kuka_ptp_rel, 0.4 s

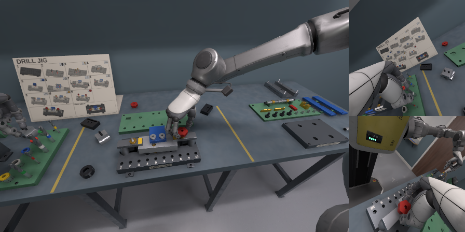R joints 114 64 -119 114 -26 46 94, 449 -87 114, 0 -1 -100, -43 90 -1, 31, tips 14 23 134, 26 71 135, 6 71 135, -11 46 60. L joints 103 110 -85 127 -95 71 -125, 461 380 192, 0 0 -100, -97 -23 0, 6, tips 16 -34 134, 17 -67 135, 7 -47 80, -11 -43 71. Torso joints 618. Base. Head -9 41. Camera 137 -12 465, 74 -12 -66, -16 -99 0

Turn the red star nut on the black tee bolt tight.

R: PTP_REL {A1 1.01, A2 0.70, A3 -1.28, A4 1.33, A5 -0.44, A6 -3.21, A7 4.12}
R: GRIP(35.0)
R: SET_thumb({thumb_x -0.2, thumb_y -3.3, thumb_z 0.1})
R: SET_index({index_x 0.4, index_y 3.3, index_z 0.1})
R: SET_middle({middle_x 0.1, middle_y 3.3, middle_z 0.4})
